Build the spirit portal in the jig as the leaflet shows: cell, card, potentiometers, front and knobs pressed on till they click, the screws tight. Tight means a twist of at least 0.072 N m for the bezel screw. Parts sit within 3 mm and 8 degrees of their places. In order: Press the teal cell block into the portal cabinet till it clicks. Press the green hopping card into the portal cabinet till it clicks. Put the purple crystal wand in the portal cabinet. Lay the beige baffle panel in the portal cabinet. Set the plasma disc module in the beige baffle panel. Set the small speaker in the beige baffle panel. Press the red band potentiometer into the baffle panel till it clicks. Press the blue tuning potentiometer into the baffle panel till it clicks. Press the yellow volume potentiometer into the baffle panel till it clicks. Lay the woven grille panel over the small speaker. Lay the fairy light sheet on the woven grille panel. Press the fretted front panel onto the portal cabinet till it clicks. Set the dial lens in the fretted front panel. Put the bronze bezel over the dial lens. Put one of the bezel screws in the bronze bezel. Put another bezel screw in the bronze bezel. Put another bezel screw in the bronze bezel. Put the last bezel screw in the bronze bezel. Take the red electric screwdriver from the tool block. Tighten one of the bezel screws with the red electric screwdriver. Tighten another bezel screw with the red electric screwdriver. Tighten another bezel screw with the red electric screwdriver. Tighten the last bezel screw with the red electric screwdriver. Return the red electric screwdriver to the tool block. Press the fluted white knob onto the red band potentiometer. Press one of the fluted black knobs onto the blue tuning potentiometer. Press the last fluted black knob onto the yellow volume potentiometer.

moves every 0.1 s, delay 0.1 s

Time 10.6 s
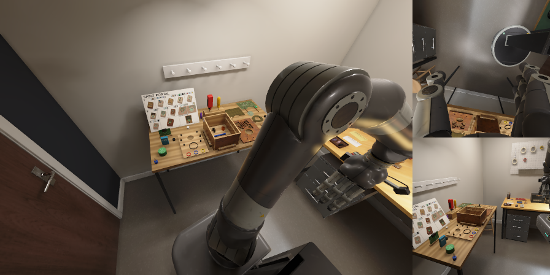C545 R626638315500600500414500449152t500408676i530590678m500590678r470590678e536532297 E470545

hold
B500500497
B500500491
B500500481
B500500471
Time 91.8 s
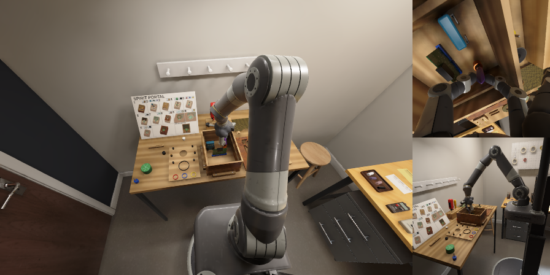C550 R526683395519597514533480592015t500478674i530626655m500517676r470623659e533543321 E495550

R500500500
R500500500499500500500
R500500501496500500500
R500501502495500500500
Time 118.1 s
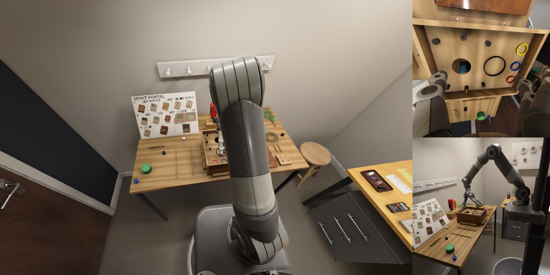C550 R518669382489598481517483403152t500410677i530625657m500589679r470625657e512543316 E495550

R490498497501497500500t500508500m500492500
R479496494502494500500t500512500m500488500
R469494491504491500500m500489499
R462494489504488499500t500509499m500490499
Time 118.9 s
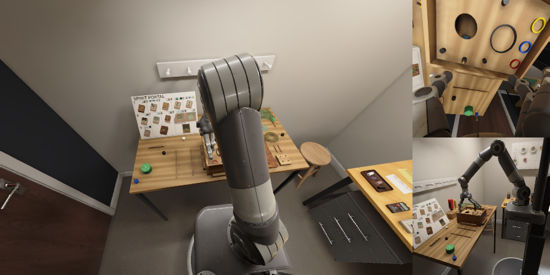C550 R494666375494599488542491410122t500424676i530625657m500569678r470625657e506538305 E495550

R441503484502481499500t500507500m500488500
R441506485502481499500t500508500m500488500
R441508484502481500500t500509500m500489500
R443509484502481500500t500509500m500495500
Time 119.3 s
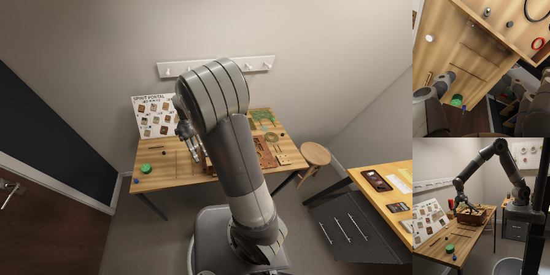C550 R468667368499600491567494426100t500432676i530625657m500555678r470625657e498539301 E495550

R444511485502481499500t500510500m500496500
R443514485502481499500t500510500
R443516485502481500500t500510500
R445517485502481500500t500501500i500499501m500493500
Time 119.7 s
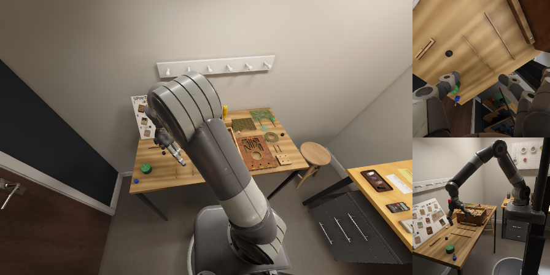C550 R443672361503600493585494448084t500442676i530625657m500549678r470625657e486545300 E495550

R448517486502483501500t500515499i500495505m500473495r500497503
R451518487502484501500t500501500i500500501m500499500r500499500
R457518489502486501500t500503500i500501499m500507501
R464518490501488501500r500502498e483518503
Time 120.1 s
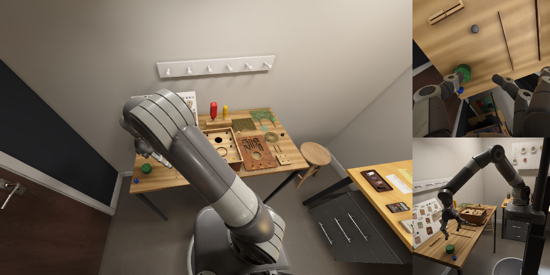C550 R419680355504600497596495473058t500451676i530623659m500533676r470623659e474554300 E495550

R473517493501490501500e487516504
R481516495501493501500i500503497m500503500e489513503
R489515497
R495512499501499501500i500504496
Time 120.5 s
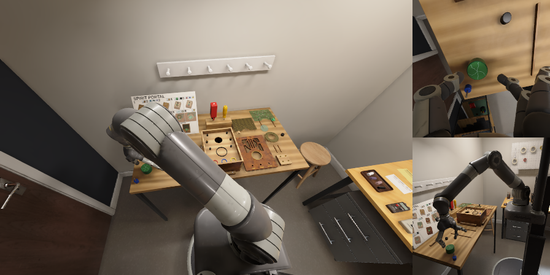C550 R406688351504600499599495488074t500450676i530622660m500547678r470625656e467562301 E495550

R499506500
hold
hold
Ri500503497
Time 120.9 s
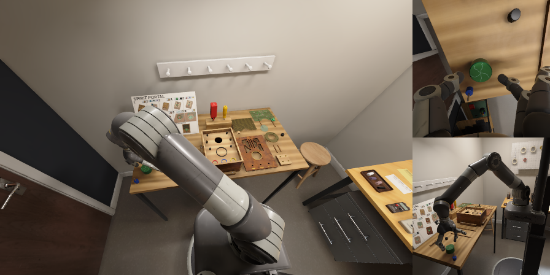C550 R405691351504600500599496489075t500450676i530622659m500548678r470625656e465564302 E495550

hold
hold
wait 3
R500506501i500503497
R501512501
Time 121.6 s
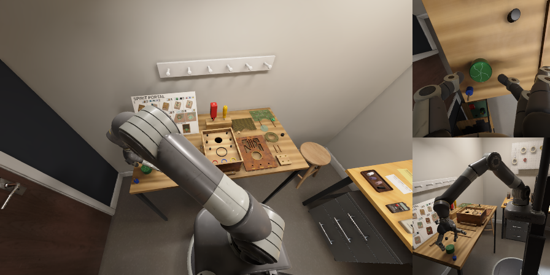C550 R405691351504600500599496489075t500450676i530621660m500548678r470625656e465564302 E495550

R501516500
R500515500i500503497
R500512500
R500508500
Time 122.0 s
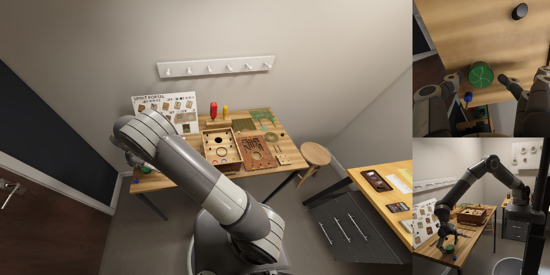C550 R405698351504600500599496489075t500450676i530620661m500548678r470625656e464567303 E495550

R500504500i500503497
hold
Ri500503497
Ri500507494
hold
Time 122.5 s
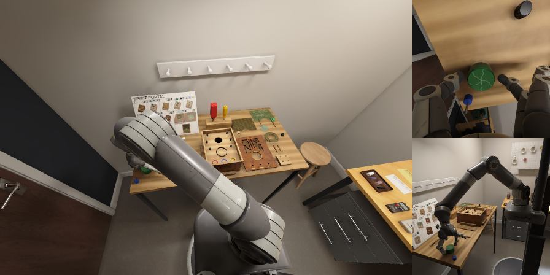C550 R405700351504600500599496489075t500450676i530618663m500548678r470625656e463568303 E495550

hold
Ri500503497
hold
hold
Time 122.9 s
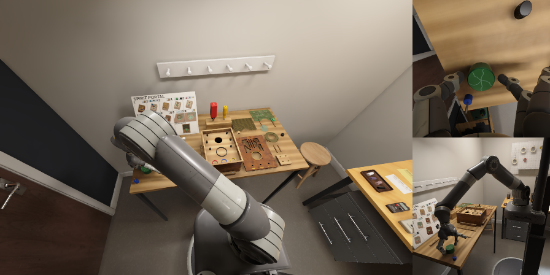C550 R405700351504600500599496489075t500450676i530624657m500548678r470625656e463568303 E495550

Rt500508500m500492500
Rt500512500m500488500
Rt500512500m500488500
Rt500505499i500499501m500493499r500499501
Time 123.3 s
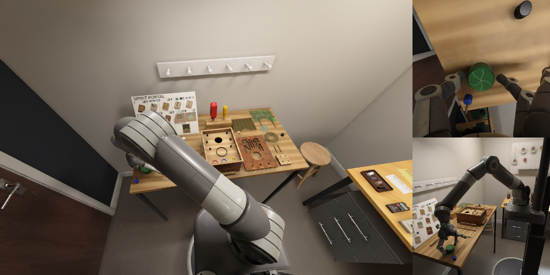C550 R405700351504600500599496489064t500455676i530624657m500542678r470625656e463568303 E495550

Rt500518495i500495504m500473492r500494505
Rt500532489i500493506m500452480r500493506
Rt500539486i500492506m500445473r500493506
Rt500536487i500492506m500448476r500492506
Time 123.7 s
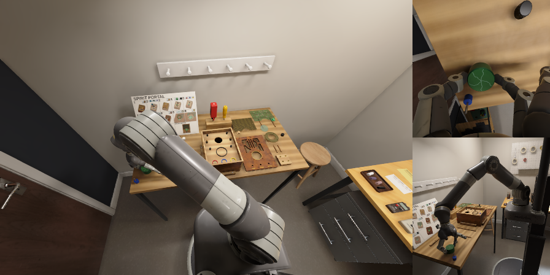C550 R405700351504600500599496489052t500460675i530621660m500536678r470621660e463568303 E495550

Rt500535488i500492506m500450477r500492506
Rt500532490i500492505m500453480r500492506
Rt500531491i500492505m500455482r500492505
Ri500515488r500514488
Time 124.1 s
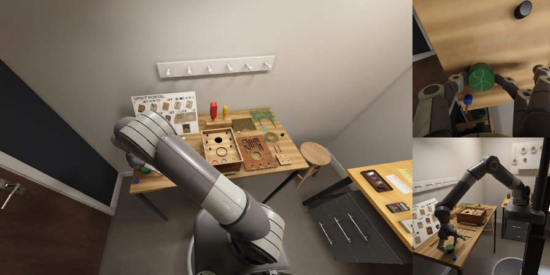C550 R405700351504600500599496489052t500461675i530611667m500536677r470612667e463568303 E495550

Ri500516488
Ri500515488
Ri500506495
hold
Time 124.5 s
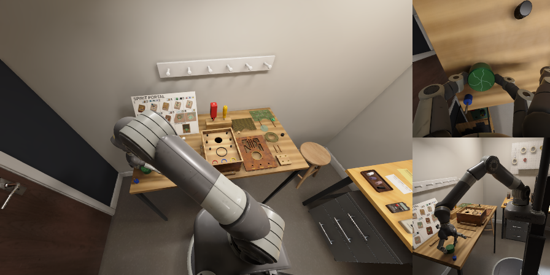C550 R405700351504600500599496489052t500461675i530623658m500536678r470624657e463568303 E495550

hold
hold
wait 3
R502489500
R505478501
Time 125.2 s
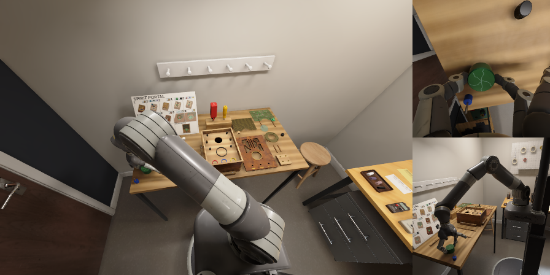C550 R405699351504600500599496489052t500461675i530626656m500536678r470626655e463568303 E495550

R515470502
R527469504499500500500
R540470507
R551473508
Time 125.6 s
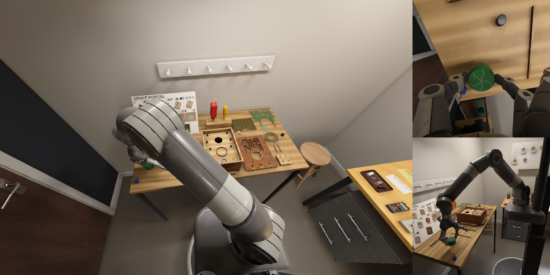C550 R414687353503600500599497489052t500461675i530626656m500536678r470626655e470559302 E495550

R556475508
R558477509
R560479510499499499500
R561480510
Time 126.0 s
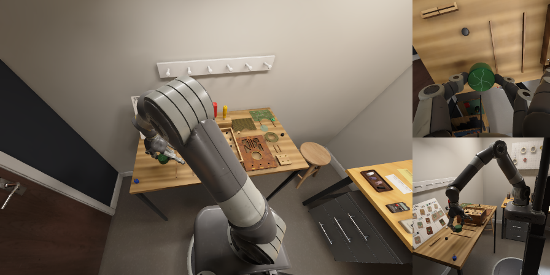C550 R438676357503600499599497490052t500461675i530626656m500536678r470626655e485546300 E495550

R561482509498500499500
R561483509
R561486510499500500500
R561488510
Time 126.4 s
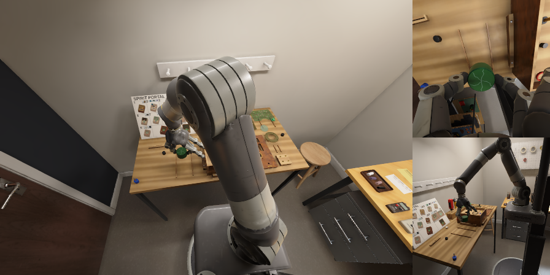C550 R465668361503600498599497490052t500461675i530626656m500536678r470626655e500537297 E495550

R562491510499501501500
R562494510
R561497510499500501500
R558500509499500502500
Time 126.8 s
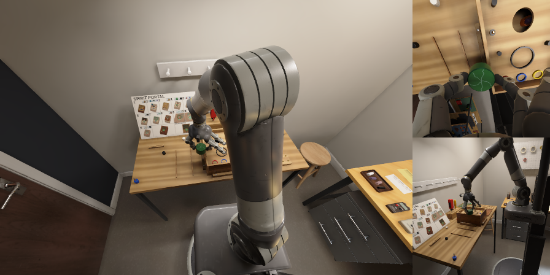C550 R492665366500600497599499490052t500461675i530626656m500536678r470626655e512532295 E495550

R552504508498500502500
R545506507499500501500
R535510506499501501500
R526512504
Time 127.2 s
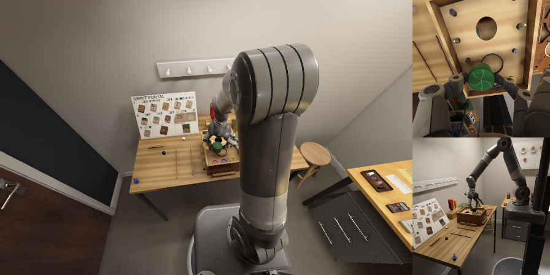C550 R514667369497600495599503490052t500461675i530626656m500536678r470626655e520532298 E495550

R516513503500500500500
R507512501
R501507499
hold
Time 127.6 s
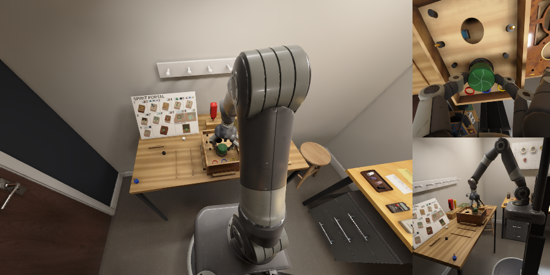C550 R520672370496600494599503490052t500461675i530626656m500536678r470626655e521534303 E495550

hold
hold
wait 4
R500499501501500501500
hold
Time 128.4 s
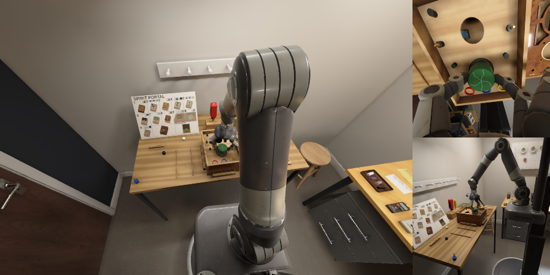C550 R520672370496600495599503490052t500461675i530626656m500536678r470626655e521534303 E495550

R500502500
R499505500
R499506500
R500505500
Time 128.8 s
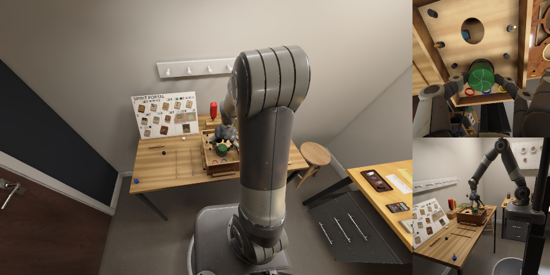C550 R519673370496600496599504490052t500461675i530626656m500536678r470626655e521534304 E495550

R502503500
R502502501
R502501501
R502500501501500500500
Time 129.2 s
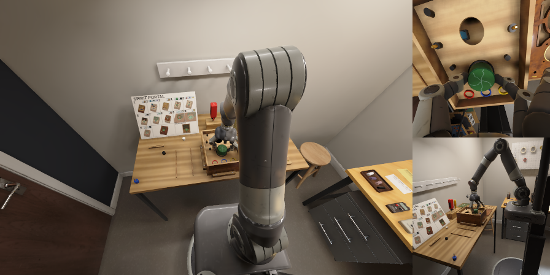C550 R520675370495600495599504490052t500461675i530626656m500536678r470626655e521535305 E495550

R500500500502500498500
R498501499503500495500
R498502499503500495500
R498502499503500496500
